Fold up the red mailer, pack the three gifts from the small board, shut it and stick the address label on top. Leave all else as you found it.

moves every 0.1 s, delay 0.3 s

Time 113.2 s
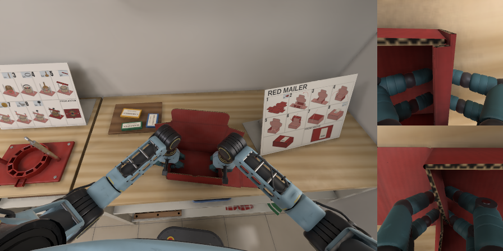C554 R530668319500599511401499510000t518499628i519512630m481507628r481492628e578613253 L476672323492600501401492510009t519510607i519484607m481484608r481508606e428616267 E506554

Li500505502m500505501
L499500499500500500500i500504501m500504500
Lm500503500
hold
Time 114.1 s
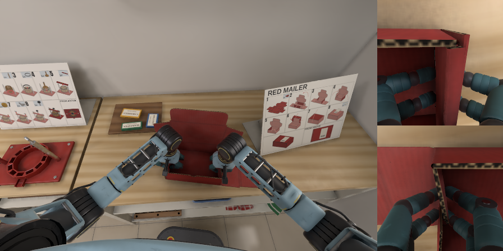C554 R530668319500599512401499511000t518499628i519512630m481507628r481493628e578613253 L475672323490599501401490511008t519513609i519488610m481488610r481513609e428616267 E506554

Li500499499
R500501498 L499500498
R499502496 L498499497m500499500
hold
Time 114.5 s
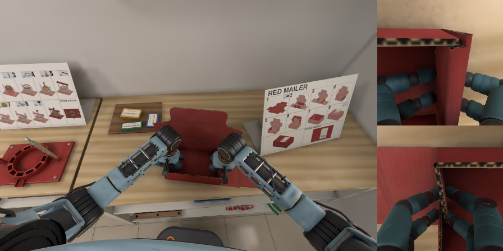C554 R530668318500599512401499511000t518499628i519512630m481507628r481493628e578613253 L475672323490599501401490511008t519513609i519488609m481488609r481513609e428616267 E506554

hold
hold
Lm500500499
L500500499i500499500
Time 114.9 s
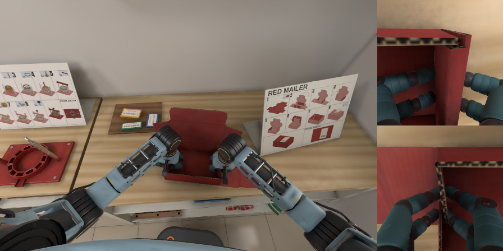C554 R530668318500599512401499511000t518499628i519512630m481507628r481493628e578613252 L475672323490599501401490511009t519513609i519487609m481487609r481513609e428616267 E506554

hold
hold
Li500501500
Lt500499499i500501499r500499499
L500501499t500495497i500507496m500507496r500493495
